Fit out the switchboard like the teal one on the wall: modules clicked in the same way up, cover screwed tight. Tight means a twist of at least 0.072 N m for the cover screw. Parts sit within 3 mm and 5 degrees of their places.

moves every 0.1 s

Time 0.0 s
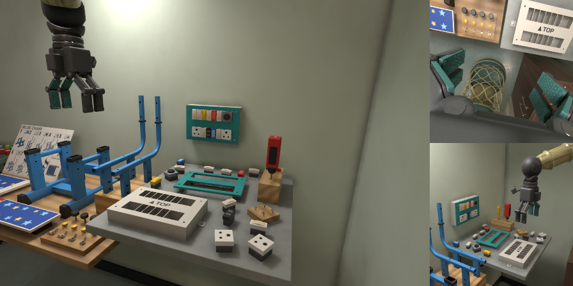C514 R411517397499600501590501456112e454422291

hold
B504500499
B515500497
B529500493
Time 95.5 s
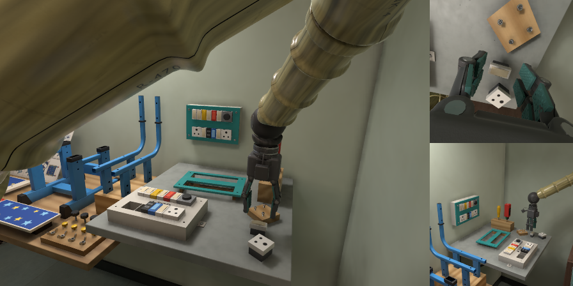C514 R532578389499600500594501465058e527462283

hold
R500508500
R500516500
R500520500500501499500
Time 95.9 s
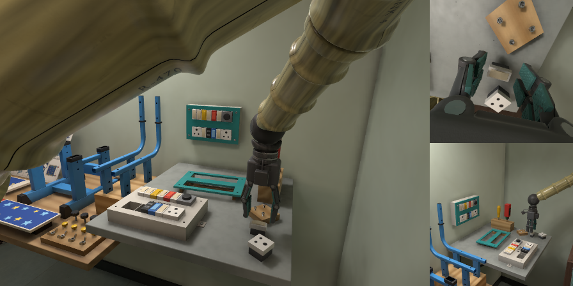C514 R532583389500600500594500465058e528463285

R500518500
R499512499
R499505500e503505498
Re502504497
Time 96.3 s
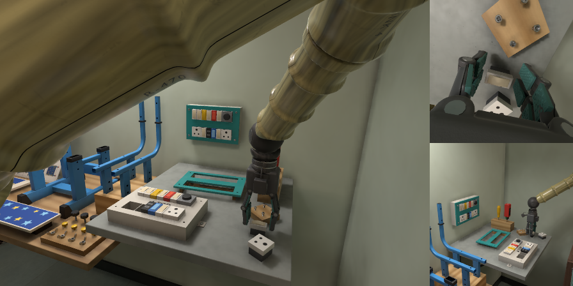C514 R532587389500600500593500464058e528464287

hold
hold
R500499500500500500478
R500499500
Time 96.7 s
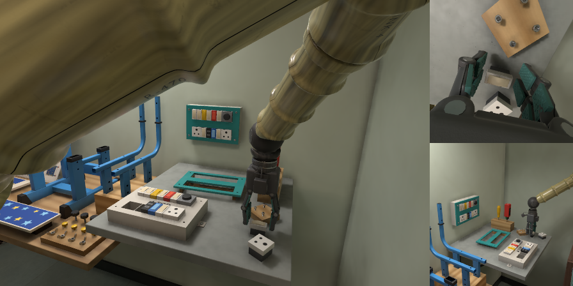C514 R532587389500600501593500464053e529465287

hold
hold
hold
hold
R499485500
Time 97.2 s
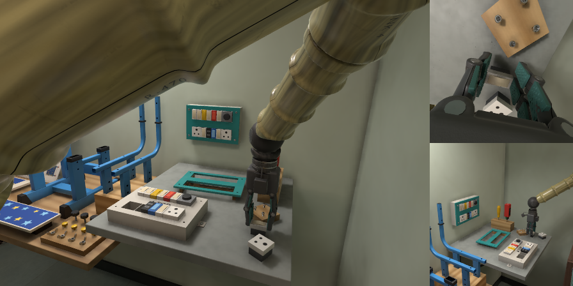C514 R532587388500600500593500464044e529465287

R497470501500498500500
R486459502500493500500e492487486
R472458504500486500500e492487488
R457471506500478500500e493489498
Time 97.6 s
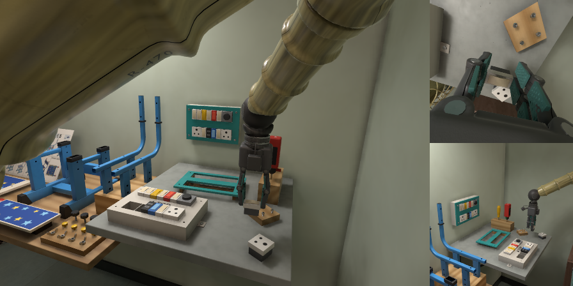C514 R524570390501600502598500479044e525459281

R447487508499473500500e495492509
R441497509499470500500e496494516
R440500509500469501500e497495520
R440501508500469501500e497495522
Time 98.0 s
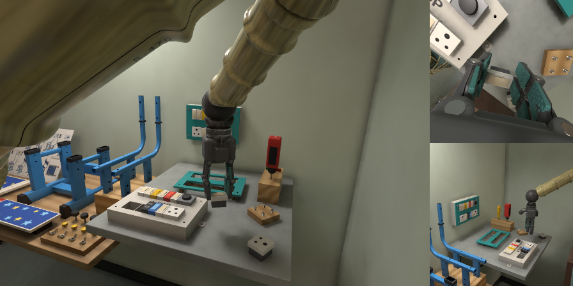C514 R499568393501600501597499523044e523456287

R440501508500468501500e496495526
R439501509500468501500e494495529
R440501509500469501500e493494532
R440501509500469501500e492495535
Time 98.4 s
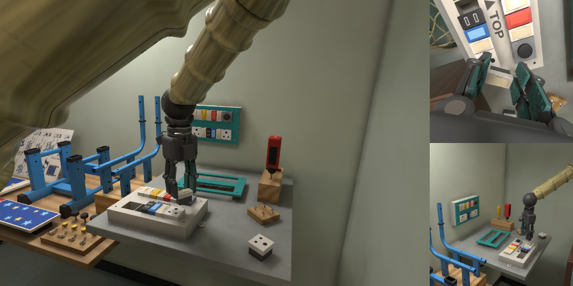C514 R473569396501600501577499564044e520452300

R440501509500469501500e490495538
R440502509500469501500e488496540
R443504508500471501500e487498541
R455508506500477501500
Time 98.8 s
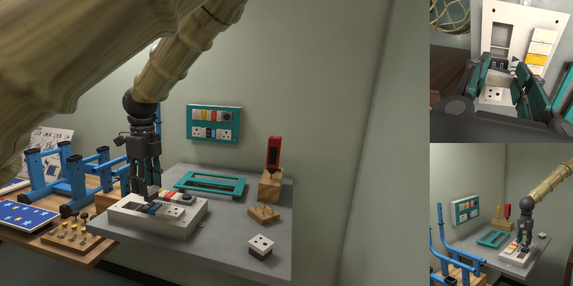C514 R449570400501600501543499590044e514450317

R471511504500485502500
R486508503500492502500
R495503501
hold
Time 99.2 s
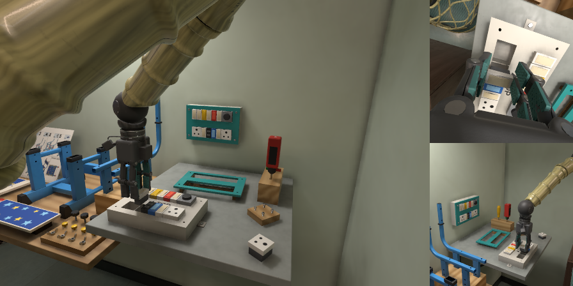C514 R444572400499600501533500594044e512450324

hold
R500505500
R500510500
R499512500
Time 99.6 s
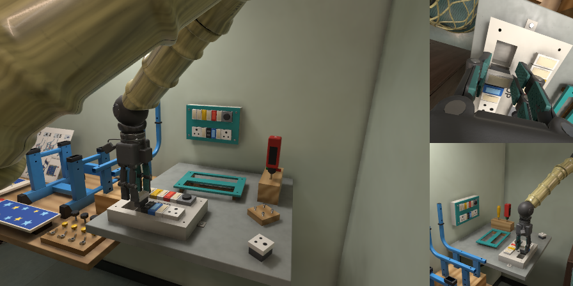C514 R444575400499600501533500594044e512451325

R499513500
R500514500e501506509
R500515500e502507510
R500516500e501507510
